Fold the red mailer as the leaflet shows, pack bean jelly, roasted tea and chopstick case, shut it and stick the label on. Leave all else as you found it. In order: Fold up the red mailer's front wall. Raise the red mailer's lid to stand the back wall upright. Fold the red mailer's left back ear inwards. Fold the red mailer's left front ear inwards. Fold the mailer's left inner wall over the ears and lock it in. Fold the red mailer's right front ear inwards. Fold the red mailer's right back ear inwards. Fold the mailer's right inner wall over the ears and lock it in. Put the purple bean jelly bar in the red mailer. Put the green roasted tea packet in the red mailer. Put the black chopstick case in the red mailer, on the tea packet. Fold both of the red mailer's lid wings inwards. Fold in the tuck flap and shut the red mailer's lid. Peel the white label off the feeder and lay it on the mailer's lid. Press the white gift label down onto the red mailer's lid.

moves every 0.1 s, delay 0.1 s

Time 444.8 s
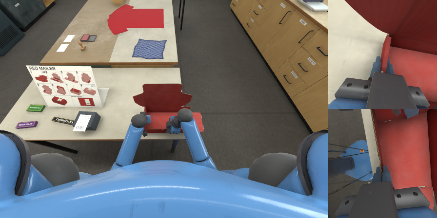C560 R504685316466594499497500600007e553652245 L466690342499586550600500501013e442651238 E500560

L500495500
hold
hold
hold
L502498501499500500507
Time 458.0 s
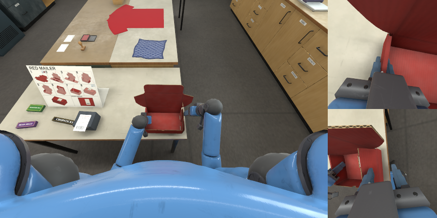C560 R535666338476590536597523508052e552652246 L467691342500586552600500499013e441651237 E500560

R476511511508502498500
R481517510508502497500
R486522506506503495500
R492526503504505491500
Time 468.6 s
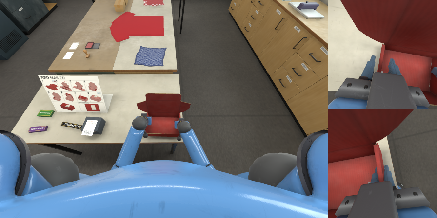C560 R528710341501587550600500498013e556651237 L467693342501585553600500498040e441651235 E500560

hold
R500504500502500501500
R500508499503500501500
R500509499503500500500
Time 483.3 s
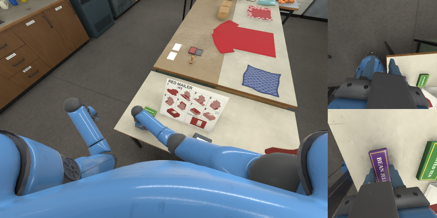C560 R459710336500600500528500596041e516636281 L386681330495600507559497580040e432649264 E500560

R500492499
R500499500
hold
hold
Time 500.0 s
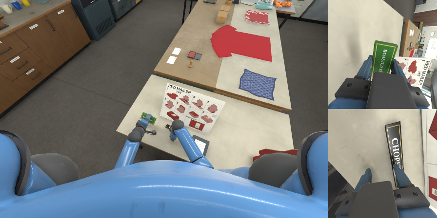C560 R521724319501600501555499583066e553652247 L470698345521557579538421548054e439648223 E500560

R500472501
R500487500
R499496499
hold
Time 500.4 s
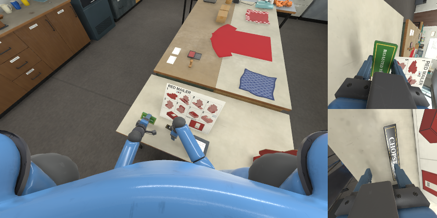C560 R520717319500600500555500583066e553652246 L470698345521558579538421548054e439648223 E500560

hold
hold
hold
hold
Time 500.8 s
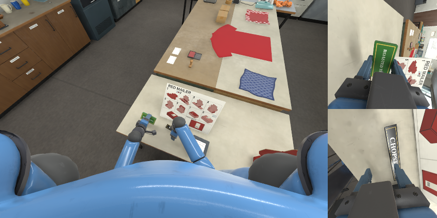C560 R520717318500600500555500583066e553652246 L470698345521558579538421548054e439648223 E500560

R504497511500499500500
R508495522500498500500
R508494525500497500500
R507495522500497500500
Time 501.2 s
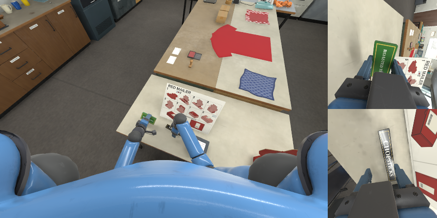C560 R523715326500600500553500585066e551652252 L470698345521558579538421548054e439648223 E500560

R505497513
R502499504
hold
hold
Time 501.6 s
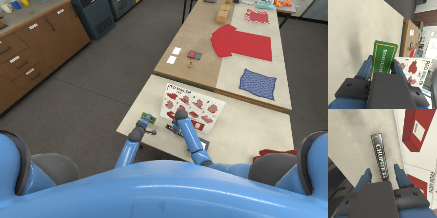C560 R524714330500600500552500586066e550651254 L470698345521558579538421548054e439648223 E500560

hold
hold
hold
hold
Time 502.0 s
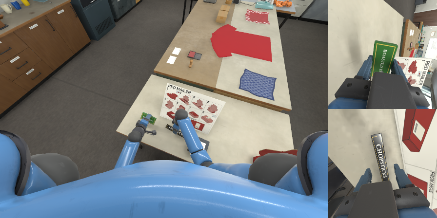C560 R524714330500600500552500586066e550651254 L470698345521558579538421548054e439648223 E500560

R494512503
R489524505
R492523504
R497518502
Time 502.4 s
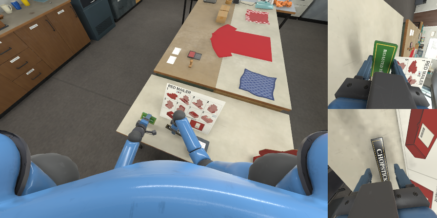C560 R521722331500600500552500586066e548651257 L470698345521558579538421548054e439648223 E500560

R500516500
R500515499
R500509499
hold
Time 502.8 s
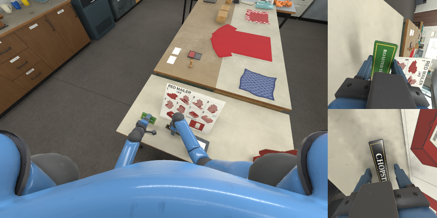C560 R521728331500600500552500586066e548651258 L470698345521558579538421548054e439648223 E500560

hold
R500499500500500500460
R500500500500500500460
R500500500500500500460
hold
R500499500500500500460
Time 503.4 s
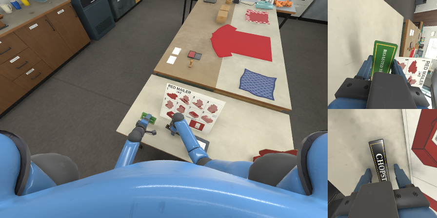C560 R521728331500600500552500586050e548651258 L470698345521558579538421548054e439648223 E500560

R500500500500500500460
R500500500500500500468
hold
hold
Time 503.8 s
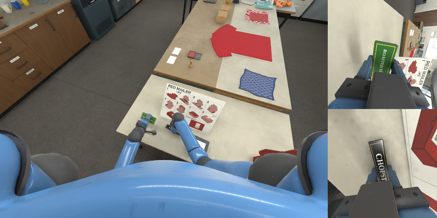C560 R521728331500600500552500586031e548651258 L470698345521558579538421548054e439648223 E500560

hold
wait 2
R500483500 L495482482
R500466499 L491464465
R502456490496501497500 L490460461
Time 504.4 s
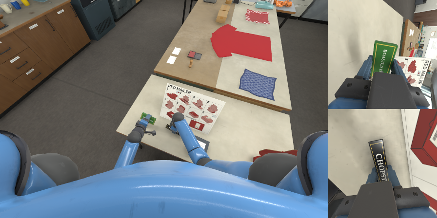C560 R521723331500600500552500586030e548651256 L469693339521558579538421548054e437645213 E500560

R504452479491502495500 L491464465
R510454471491502497500 L495478480
R516460465494502499500 L498493495
R521466463500502502500 L500500501
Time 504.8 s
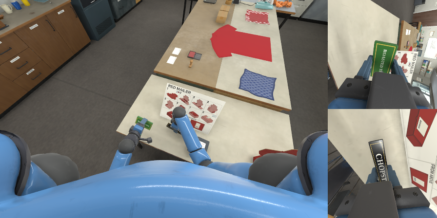C560 R524703322504600491554506584030e551652251 L466681329521557579538421548054e435641205 E500560

R523469462506501505500
R521470461508502503500
R519471461508503501500
R517473464508502501500
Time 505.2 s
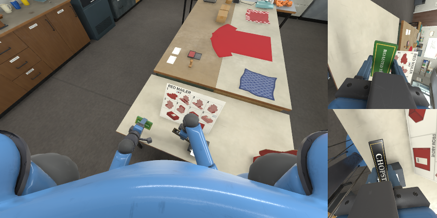C560 R533689305499600500557501582030e558650228 L465681328521558579538421548054e434641204 E500560

R515476470507502501500
R509486483504501500500 L500500501
R503496495
hold
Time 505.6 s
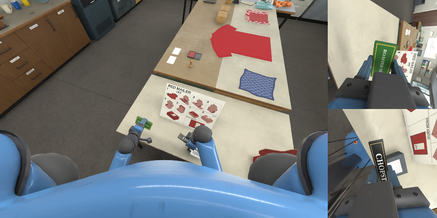C560 R538681295498600509558494581030e561646217 L466681329521557579538421548054e434641205 E500560

hold
R500500500
hold
L500499498
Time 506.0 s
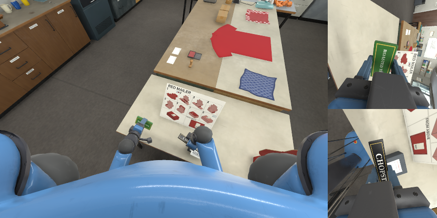C560 R538681294498600508558494581030e561646216 L466681328521558579538421548054e434641204 E500560

R501500499 L499499498
hold
R500500500 L500500500
hold
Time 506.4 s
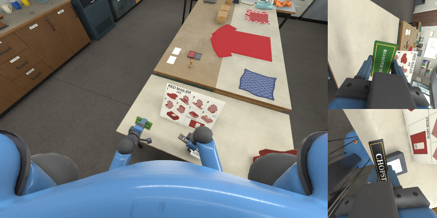C560 R539681294498600508558494581030e561646216 L465681328521558579538421548054e434641204 E500560

hold
B499499500
B499496499
B498493497
B496489496
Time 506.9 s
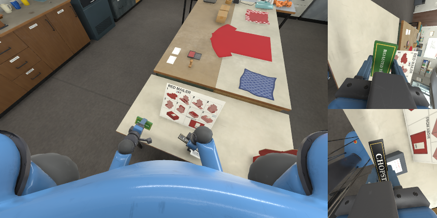C560 R539681294498600508558494581030e562646216 L466681328521557579538421548054e436641204 E500560

B494485494
B494481493
B493478492
B491475490
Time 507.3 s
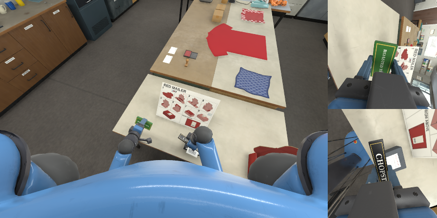C560 R539681294498600508558494581030e563646216 L466681328521558579538421548054e436641204 E500560

B489472489
B489469488
B488466487
B487464485
